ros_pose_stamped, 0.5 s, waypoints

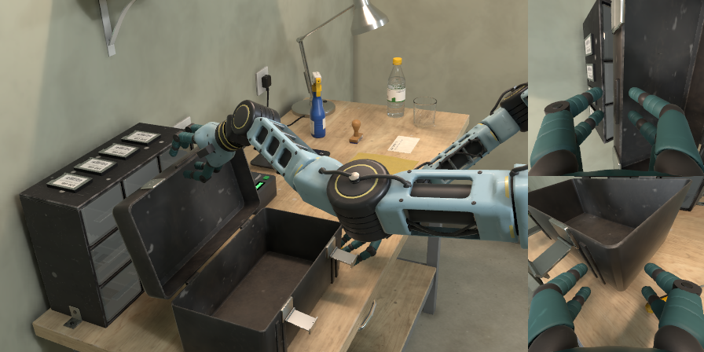R 526 -143 61, 61 62 -50, 66 -75 -12, 75, tips 19 -45 131, 19 46 131, -19 46 131, -19 -46 131. L 789 52 335, 84 -14 -53, -53 0 -85, 34, tips 19 25 131, 19 -25 131, -19 -25 131, -19 25 131. Camera 99 972 863, 43 -78 -45, -89 -46 -7
right_pose: {position: {x: 0.5261, y: -0.1429, z: 0.0605}, orientation: {x: -0.820, y: -0.278, z: -0.448, w: 0.223}}
right_gripper: {position: 0.0748}
right_thumb: {thumb_x: 0.0186, thumb_y: -0.0455, thumb_z: 0.1312}
right_index: {index_x: 0.0186, index_y: 0.0455, index_z: 0.1309}
right_middle: {middle_x: -0.0186, middle_y: 0.0455, middle_z: 0.1309}
right_ring: {ring_x: -0.0186, ring_y: -0.0455, ring_z: 0.1309}
left_pose: {position: {x: 0.7893, y: 0.0522, z: 0.3346}, orientation: {x: -0.592, y: 0.642, z: -0.383, w: 0.300}}
left_gripper: {position: 0.0337}
left_thumb: {thumb_x: 0.0186, thumb_y: 0.0245, thumb_z: 0.1312}
left_index: {index_x: 0.0186, index_y: -0.0254, index_z: 0.1308}
left_middle: {middle_x: -0.0186, middle_y: -0.0254, middle_z: 0.1308}
left_ring: {ring_x: -0.0186, ring_y: 0.0254, ring_z: 0.1308}

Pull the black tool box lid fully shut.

right_pose: {position: {x: 0.5354, y: -0.1332, z: 0.0614}, orientation: {x: -0.820, y: -0.278, z: -0.447, w: 0.222}}
right_gripper: {position: 0.0433}
right_thumb: {thumb_x: 0.0185, thumb_y: -0.0366, thumb_z: 0.1313}
right_index: {index_x: 0.0186, index_y: 0.0339, index_z: 0.1311}
right_middle: {middle_x: -0.0186, middle_y: 0.0342, middle_z: 0.1310}
right_ring: {ring_x: -0.0186, ring_y: -0.0342, ring_z: 0.1310}
left_pose: {position: {x: 0.8034, y: 0.0513, z: 0.3249}, orientation: {x: -0.592, y: 0.641, z: -0.384, w: 0.301}}
left_gripper: {position: 0.0101}
left_thumb: {thumb_x: 0.0186, thumb_y: 0.0119, thumb_z: 0.1312}
left_index: {index_x: 0.0186, index_y: -0.0134, index_z: 0.1308}
left_middle: {middle_x: -0.0186, middle_y: -0.0134, middle_z: 0.1308}
left_ring: {ring_x: -0.0186, ring_y: 0.0134, ring_z: 0.1308}
